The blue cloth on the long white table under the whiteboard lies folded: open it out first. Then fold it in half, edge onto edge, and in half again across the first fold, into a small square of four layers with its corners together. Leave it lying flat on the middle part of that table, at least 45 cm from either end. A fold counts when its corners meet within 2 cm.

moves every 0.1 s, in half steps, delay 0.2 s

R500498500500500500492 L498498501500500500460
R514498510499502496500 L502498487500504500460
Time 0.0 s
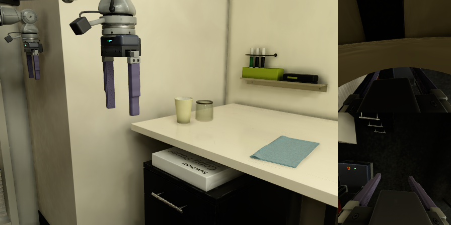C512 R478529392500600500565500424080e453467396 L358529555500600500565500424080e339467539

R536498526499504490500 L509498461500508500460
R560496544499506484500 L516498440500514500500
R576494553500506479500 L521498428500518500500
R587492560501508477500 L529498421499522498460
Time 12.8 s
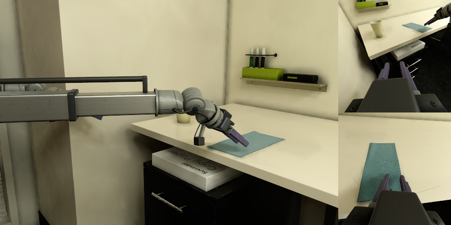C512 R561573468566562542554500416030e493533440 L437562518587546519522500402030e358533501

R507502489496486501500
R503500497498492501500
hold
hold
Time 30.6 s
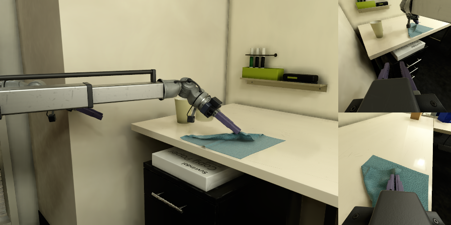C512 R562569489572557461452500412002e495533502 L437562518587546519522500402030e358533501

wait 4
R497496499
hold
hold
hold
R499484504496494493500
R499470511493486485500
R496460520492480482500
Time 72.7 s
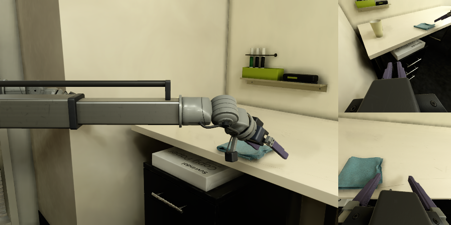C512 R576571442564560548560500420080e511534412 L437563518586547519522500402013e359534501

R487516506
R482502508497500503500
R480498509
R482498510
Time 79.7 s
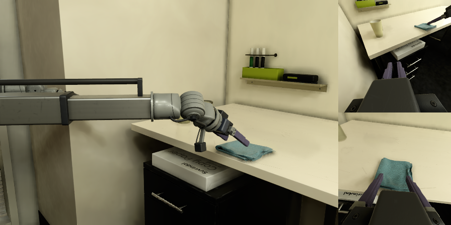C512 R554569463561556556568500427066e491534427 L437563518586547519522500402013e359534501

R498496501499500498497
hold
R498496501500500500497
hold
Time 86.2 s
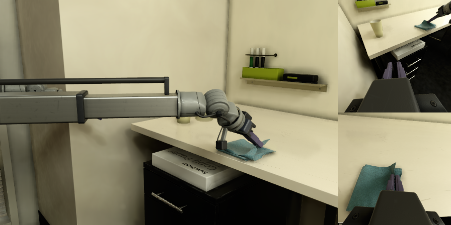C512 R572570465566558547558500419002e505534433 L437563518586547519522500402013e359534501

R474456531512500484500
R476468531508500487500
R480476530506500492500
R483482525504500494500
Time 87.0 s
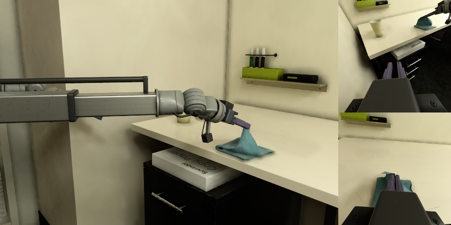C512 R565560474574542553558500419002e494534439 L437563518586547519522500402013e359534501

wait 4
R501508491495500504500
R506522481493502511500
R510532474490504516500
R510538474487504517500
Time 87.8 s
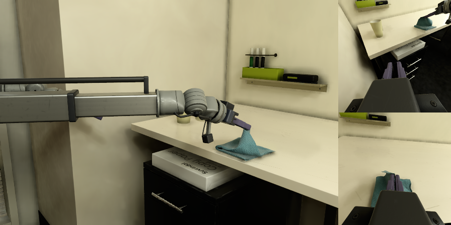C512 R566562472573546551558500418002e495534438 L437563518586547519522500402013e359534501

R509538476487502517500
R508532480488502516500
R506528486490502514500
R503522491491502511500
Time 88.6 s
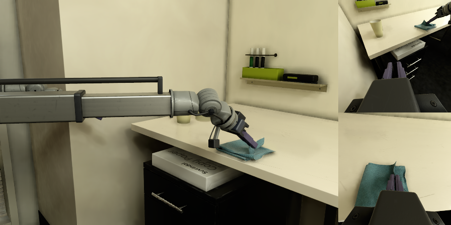C512 R569574466564564542555500417002e504534437 L437563518586547519522500402013e359534501

hold
hold
hold
R498496501500500500511
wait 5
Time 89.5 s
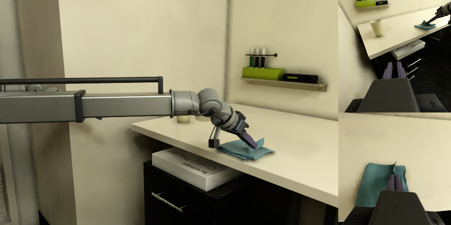C512 R569574466564564543555500417010e504534437 L437563518586547519522500402013e359534501

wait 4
R501498497
R507504489497500503500
R513508481496500506500
R517506475497500505500
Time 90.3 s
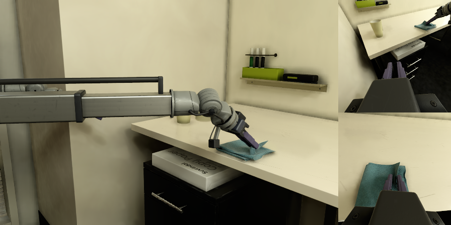C512 R569574466564564542555500417013e504534437 L437563518586547519522500402013e359534501

R519498475500500500500
R518484477504500494500
R517474488507500489500
R518470509508502487500
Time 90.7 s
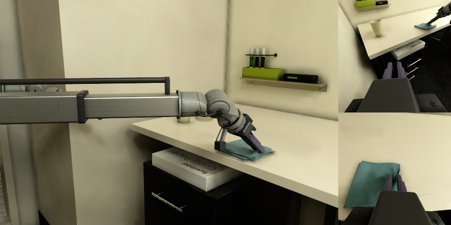C512 R573575461562566541555500417013e508534433 L437563518586547519522500402013e359534501

R521474527507504489500
R521484533504506494500
R517492526
R509494514499502498500
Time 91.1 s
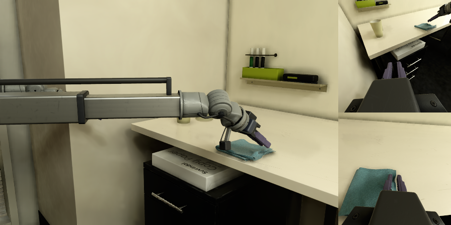C512 R577571462568559544554500416013e509534432 L437563518586547519522500402013e359534501

hold
hold
R498496501500500500527
hold
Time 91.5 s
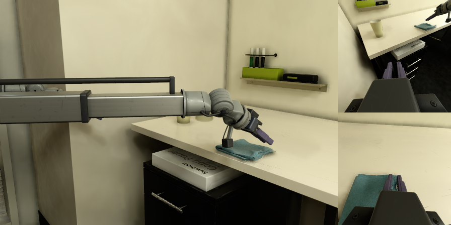C512 R580570465570558543552500415013e511534436 L437563518586547519522500402013e359534501

hold
hold
hold
hold
hold
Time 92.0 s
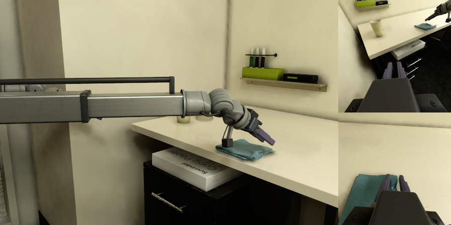C512 R580570465569558543552500415035e511534436 L437563518586547519522500402013e359534501

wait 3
R496498501
R489502499499496503500
R481510500496490506500
R480516498492490509500
R485522499491492511500
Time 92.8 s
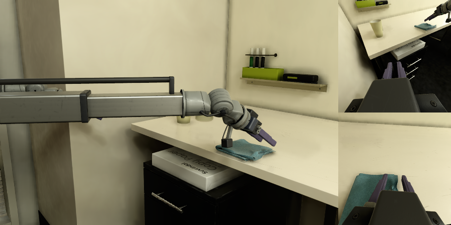C512 R578571465568559544554500416040e511534435 L437563518586547519522500402013e359534501

R491520499492496513500
R498516501495498510500
R498510501496500506500
R498506501496500506500
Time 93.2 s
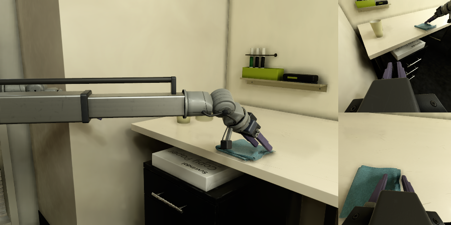C512 R576575465561566544558500419040e512534435 L437563518586547519522500402013e359534501

R498502501
hold
hold
R498496501500500500497
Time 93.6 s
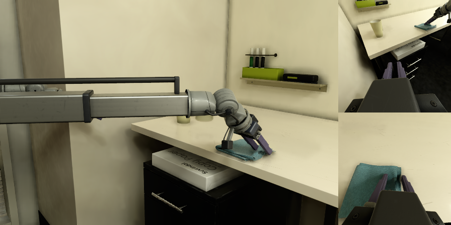C512 R576577465558569542558500419040e514534436 L437563518586547519522500402013e359534501

R498496501500500500496
hold
R498496501500500500497
hold
R498498501500500500497
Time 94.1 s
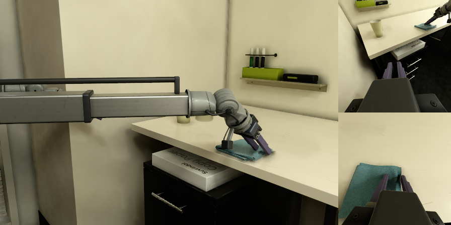C512 R576577465558570542558500419036e514534436 L437563518586547519522500402013e359534501

hold
R501496502499500498497
hold
R498496501500500500497
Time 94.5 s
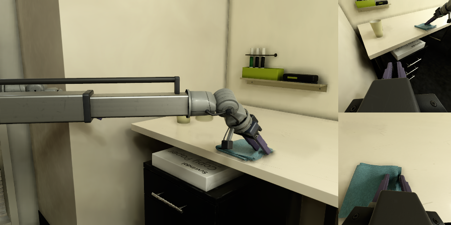C512 R576577465558570542558500419027e514534436 L437563518586547519522500402013e359534501

hold
R498498501500500500497
hold
R498496501500500500497
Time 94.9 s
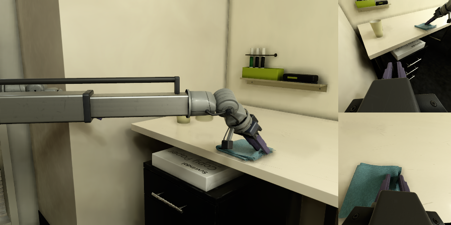C512 R576577465558570542558500419021e514534436 L437563518586547519522500402013e359534501

R498496501
R498496501500500500497
hold
R498496501500500500497
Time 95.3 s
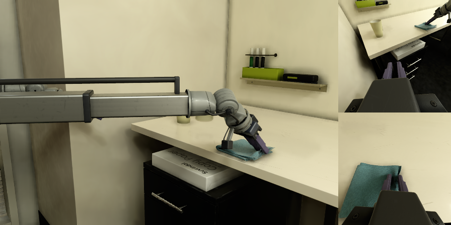C512 R576577465558570542558500419018e514534436 L437563518586547519522500402013e359534501

hold
R500498500500500500497
hold
R500498500500500500497
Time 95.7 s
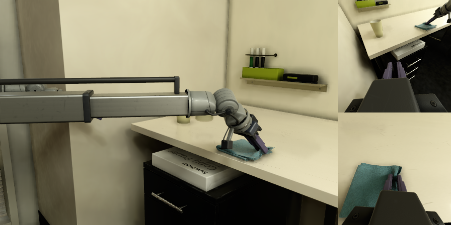C512 R576577465558570542558500419010e514533436 L437563518586547519522500402013e359533501

hold
hold
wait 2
R497486503504500492496
R496474506506500487500
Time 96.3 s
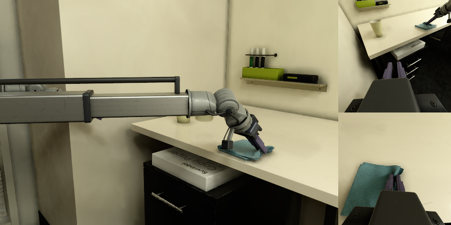C512 R576577465558570542558500419007e514534436 L437563518586547519522500402013e359534501

R492466509510500484500
R491466511510500486500
R491470511509500489500
R490474509507500489508
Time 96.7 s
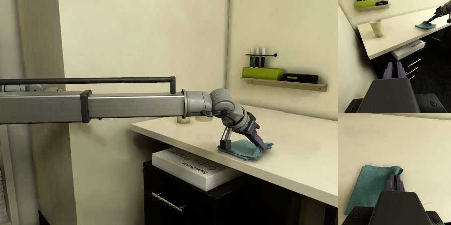C512 R575573466564562546558500419006e509534435 L437563518586547519522500402013e359534501

R494482506
R497492503501500497500
R499496503500500500508
hold
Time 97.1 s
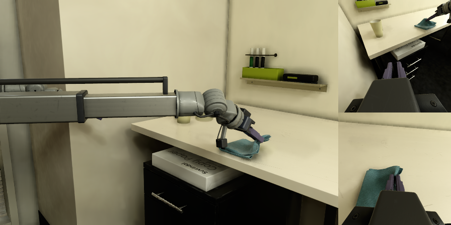C512 R574569467567556548558500419007e507534435 L437563518586547519522500402013e359534501

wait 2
R502508499497502505500
R505518496493502511500
R507522496491502511500
R507522496491502511500
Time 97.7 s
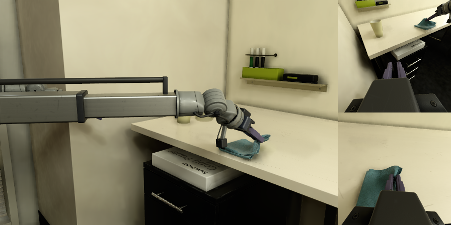C512 R574571467566559547558500418008e508534436 L437563518586547519522500402013e359534501

R507518496491502511500
R507514496492500509500
R503508497
R500500500499500503500
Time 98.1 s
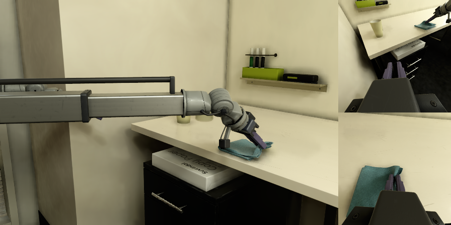C512 R576575466562566543557500418008e512534437 L437563518586547519522500402013e359534501

hold
R498496501
R498496501500500500512
hold
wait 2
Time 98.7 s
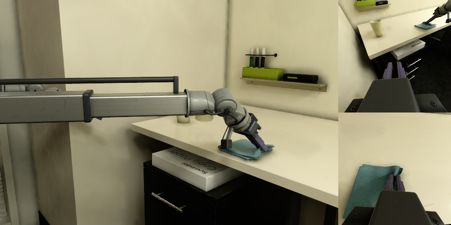C512 R576576466560568542557500418008e514534437 L437563518586547519522500402013e359534501

hold
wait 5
R500496500
R504494494499502498500
R508494487501504497500
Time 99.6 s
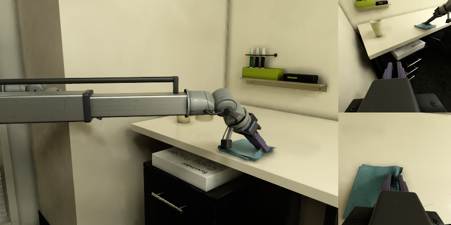C512 R576576466560568542557500418020e514534437 L437563518586547519522500402013e359534501

R514494479502510499500
R517492475501514497500
R513476481507510489500
R503458484510504480500
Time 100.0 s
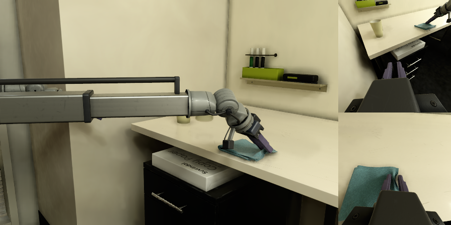C512 R579576463563567539553500415020e514534436 L437563518586547519522500402013e359534501

R487458466510498480500
R470468447508492487500
R463480438506492492500
R465490444
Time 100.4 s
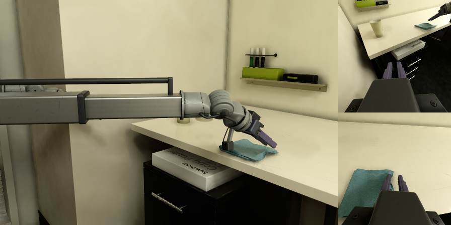C512 R578569456571557542551500414020e510534431 L437563518586547519522500402013e359534501

R470496453
R474496460
R484498478500498500500
hold
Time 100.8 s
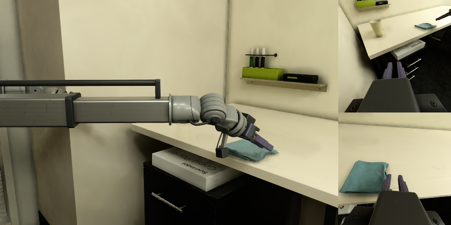C512 R571568444571554545554500416020e501534416 L437563518586547519522500402013e359534501

R500498500
hold
R499496503
R500498519501500502500
R500502538504498505500
R501512550504496511500
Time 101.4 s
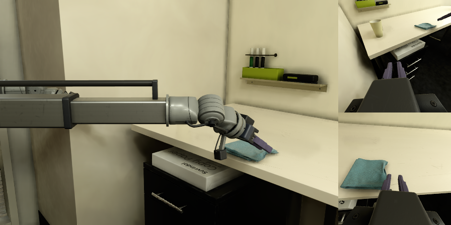C512 R570568443570555545554500416020e501534415 L437563518586547519522500402013e359534501

R506522551501494516500
R507528540495492518500
R505530522491494518500
R502524508492496513500
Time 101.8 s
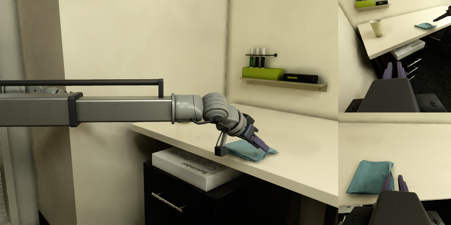C512 R571571452565559548556506417020e506534422 L437563518586547519522500402013e359534501

R501516504495498510500
R499510503496500508500
R498506501495500504500
R498502501
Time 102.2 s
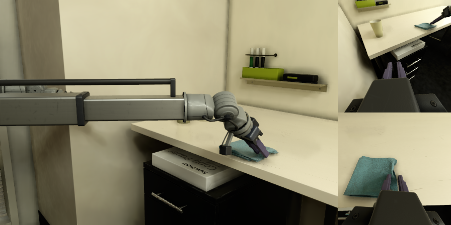C512 R573577455556569547558508419020e513534425 L437563518586547519522500402013e359534501

R498500501498500501500
hold
hold
R498498501500500500497
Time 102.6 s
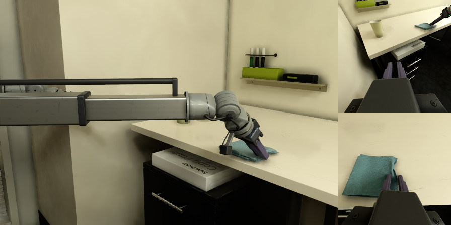C512 R572578455555570545558507419020e513533426 L437563518586546519522500402013e359533501

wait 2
R498498501500500500496
hold
R500498500500500500497
hold
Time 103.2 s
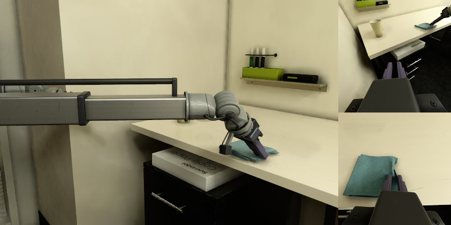C512 R572578455555570545558507419016e513534426 L437563518586546519522500402013e359534501

R500498500500500500497
hold
R499498498500500500497
hold
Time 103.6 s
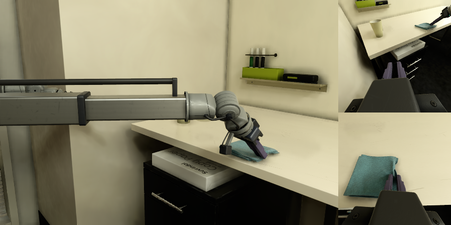C512 R572578455555570546558508419010e513534426 L437563518586546519522500402013e359534501

R500498500498500501497
hold
hold
hold
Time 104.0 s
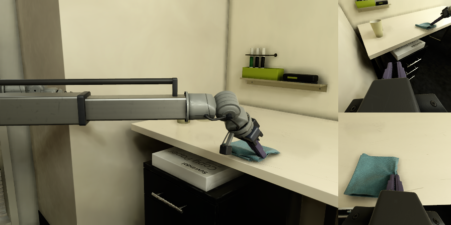C512 R572578455555570545558508419002e513534426 L437563518586546519522500402013e359534501

hold
R499484503503500491508
R496470506505498484500
R492462509508498479500
R491460511506500479500
R489464512504502480500
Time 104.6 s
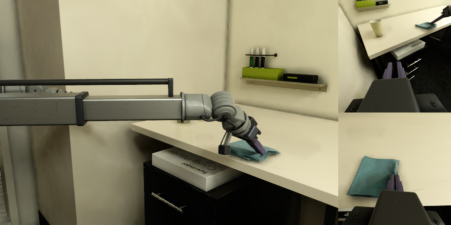C512 R572574456561563548559505419002e508534425 L437563518586547519522500402013e359534501

R489470512503502484500
R492480509503502491500
hold
hold
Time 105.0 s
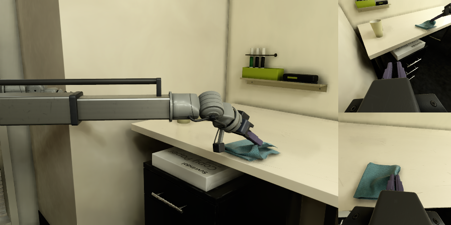C512 R570568458568555549558500419002e503534426 L437563518586547519522500402013e359534501

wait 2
R490482509504500492500
R481466521510500486500
R472454530513500481500
R467450536513500481500
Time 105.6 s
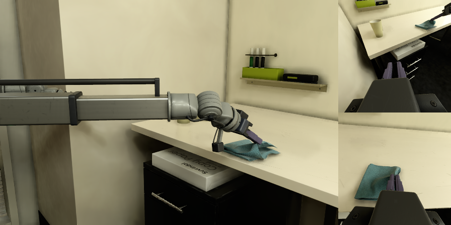C512 R570567459569553549558500419002e501534427 L437563518586547519522500402013e359534501

R464452543513500481500
R462458546512500484500
R463466541508500487500
R467472536508500491500
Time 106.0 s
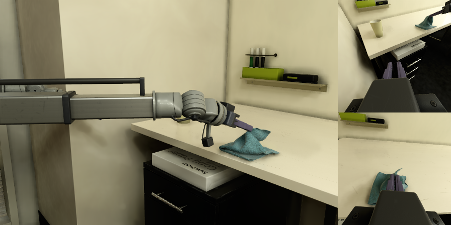C512 R563558466575539553558500419002e491534431 L437563518586547519522500402013e359534501

R473480532506498494500
R476486524503498495500
R485492513
R496494506
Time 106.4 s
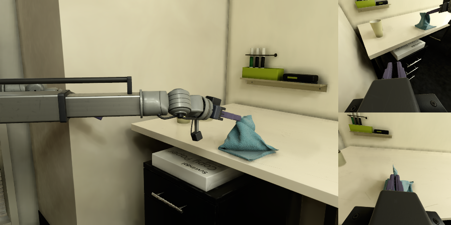C512 R556553474577530556558500419002e483534437 L437563518586547519522500402013e359534501

hold
hold
R498498501
hold
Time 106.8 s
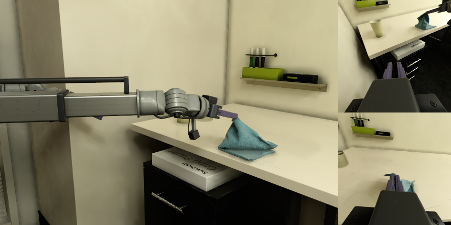C512 R555552476578529556559500419002e481534438 L437563518586547519522500402013e359534501

hold
hold
hold
R487496517
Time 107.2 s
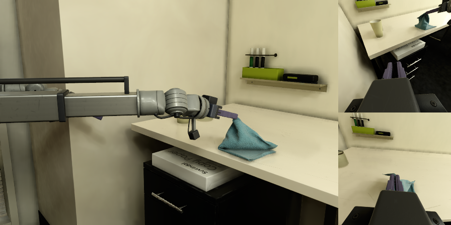C512 R555552476578529556559500419002e481534438 L437563518586547519522500402013e359534501

R474496536
R462498550
R457500556
R453508562497500505500
R453520562494500508500
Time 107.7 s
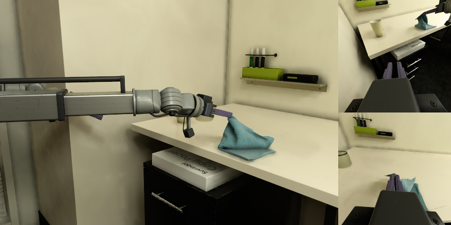C512 R551552482578529556559500419002e477534443 L437563518586547519522500402013e359534501

R453538557488500516500
R456552552484500522500
R464558543483500525500
R472556536481500525500
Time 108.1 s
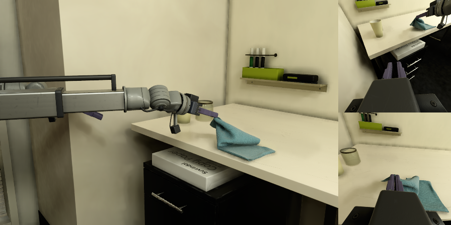C512 R540558496575539554558500419002e468534458 L437563518586547519522500402013e359534501

R481550527484500522500
R487542517485500519500
R489532512488500516500
R490524509492500513500
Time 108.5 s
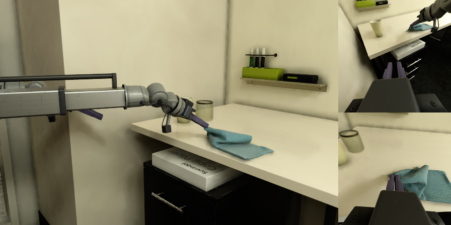C512 R535570503567557548558500419002e469534466 L437563518586547519522500402013e359534501

R496512506
hold
hold
hold
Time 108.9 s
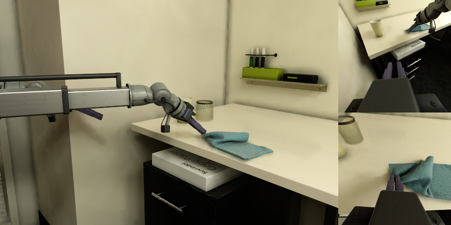C512 R533574505562564545558500419002e471534469 L437563518586547519522500402013e359534501

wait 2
R499498498498500501500
hold
R500498500500500500500
hold
